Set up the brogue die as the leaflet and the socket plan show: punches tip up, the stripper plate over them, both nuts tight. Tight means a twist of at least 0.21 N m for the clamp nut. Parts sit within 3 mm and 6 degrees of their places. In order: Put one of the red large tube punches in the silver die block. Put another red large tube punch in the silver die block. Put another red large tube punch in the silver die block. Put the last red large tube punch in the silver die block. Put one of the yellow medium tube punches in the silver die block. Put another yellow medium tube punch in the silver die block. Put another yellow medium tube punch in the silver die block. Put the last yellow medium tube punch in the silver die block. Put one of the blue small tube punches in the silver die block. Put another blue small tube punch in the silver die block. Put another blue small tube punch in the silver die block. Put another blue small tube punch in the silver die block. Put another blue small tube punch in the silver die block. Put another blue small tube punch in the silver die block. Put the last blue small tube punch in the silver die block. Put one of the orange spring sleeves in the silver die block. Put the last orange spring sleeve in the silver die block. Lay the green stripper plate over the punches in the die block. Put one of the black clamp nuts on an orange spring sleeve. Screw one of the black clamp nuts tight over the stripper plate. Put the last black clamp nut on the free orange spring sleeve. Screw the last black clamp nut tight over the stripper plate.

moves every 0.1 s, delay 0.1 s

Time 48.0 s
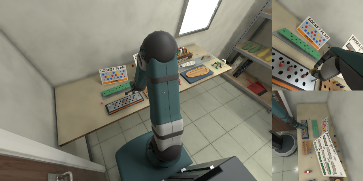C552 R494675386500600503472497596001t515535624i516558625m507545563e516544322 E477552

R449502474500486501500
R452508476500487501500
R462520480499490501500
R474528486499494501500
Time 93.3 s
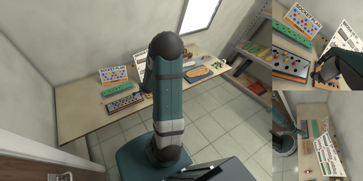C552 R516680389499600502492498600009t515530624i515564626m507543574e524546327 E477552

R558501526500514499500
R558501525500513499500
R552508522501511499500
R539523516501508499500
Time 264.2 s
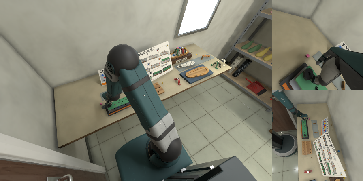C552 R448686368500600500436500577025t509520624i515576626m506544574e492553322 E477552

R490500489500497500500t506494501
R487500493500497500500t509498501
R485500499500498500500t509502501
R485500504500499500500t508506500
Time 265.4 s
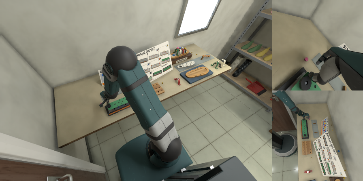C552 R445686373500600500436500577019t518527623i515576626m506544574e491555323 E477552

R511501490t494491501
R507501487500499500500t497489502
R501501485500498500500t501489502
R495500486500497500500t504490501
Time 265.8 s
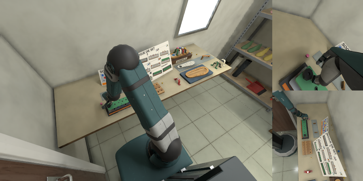C552 R448686369500600500436500577024t508521624i515576626m506544574e492553322 E477552

R490500489500497500500t506493501
R487500493500497500500t509498501
R485500498500498500500t509502501
R485500504t508506500
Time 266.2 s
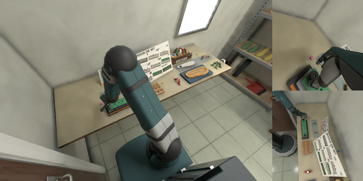C552 R444686365500600500432500574037t512508625i515576626m506544574e490553321 E477552

R488500510t506509500
R492499513t503511499
R495499510t499512499
Rt495512499
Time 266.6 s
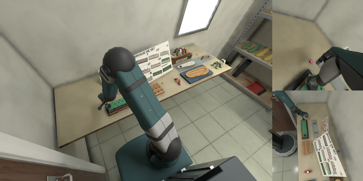C552 R441686368500600500432500574033t523512625i515576626m506544574e489554321 E477552

Rt493508499
Rt492505500
Rt491501500
Rt492498500
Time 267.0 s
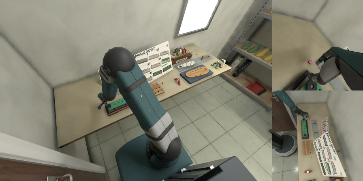C552 R440686369500600500432500574021t518524624i515576626m506544574e489555322 E477552

R501500502500501500500t494496500
R502500504t496494500
R504501505500501500500t497492501
R504501505500501500500t498492501
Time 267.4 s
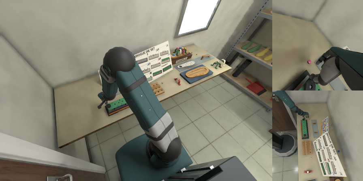C552 R441686370500600500433500574021t514524623i515576626m506544574e489555322 E477552

R505501504500501500500t498491501
R506501503500501500500t497490501
R506501502500501500500t497489501
R507501502500501500500t497489501
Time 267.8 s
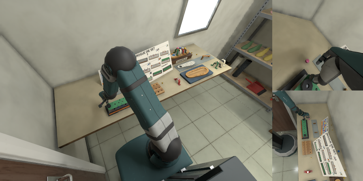C552 R442686372500600500434499575023t515522624i515576626m506544574e490555323 E477552

R507502500500501500500t497488500
R508502499499501500500t498488500
R508502498499501500500t498487500
R509502497500501500500t498485501
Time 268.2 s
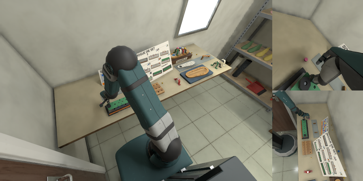C552 R444686373500600500436500577023t514522624i515576626m506544574e491554323 E477552

R508501496t501486501
R506501495t504489501
R506501495t506490500
R505500496t507497500
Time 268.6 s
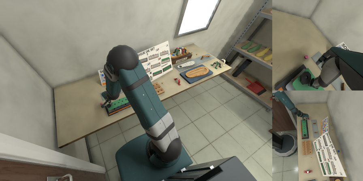C552 R447686371500600500436500577036t510509625i515576626m506544574e491554323 E477552

R503500495t507500500
R502500494t506502500
R501499494t506504500
R500499495500500500500t505506500
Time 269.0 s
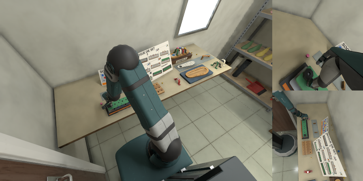C552 R448687369500600500436500577037t514508624i515576626m506544574e492553322 E477552

R499500495500499500500t504507500
R498500495t504508500
R497500495500499500500t504509500
R495500496500499500500t505509500
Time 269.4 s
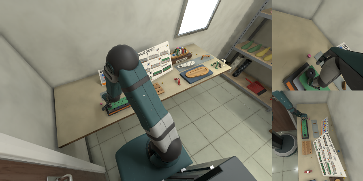C552 R448687367500600500435500576033t513512624i515576626m506544574e491553322 E477552

R494499496500499500500t507509500
R494499497500499500500t509510500
R493500498500499500500t511511500
R492500499t512512500
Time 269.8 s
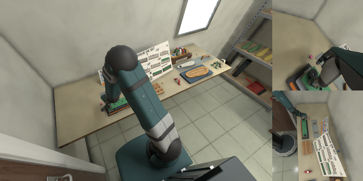C552 R446686365500600500433500574033t510512624i515576626m506544574e490553321 E477552

R492500500t513514499
R501500502t512516499
Rt503513498
hold
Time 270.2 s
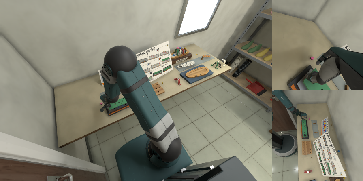C552 R445687365500600500433500574026t524519624i515576626m506544574e491553321 E477552

Rt497505499
Rt495503500
R500499502t493502500
R496499499500499500500t491498500i500503500
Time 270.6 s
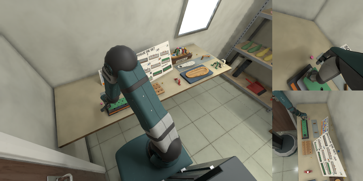C552 R446687365500600500433500574023t527522624i515576626m506544574e491553321 E477552

R488499491500496500500t489497500
R488499488500496500500t487496500
R501499491500499500500t489497500
R513500497501499499500t497496500
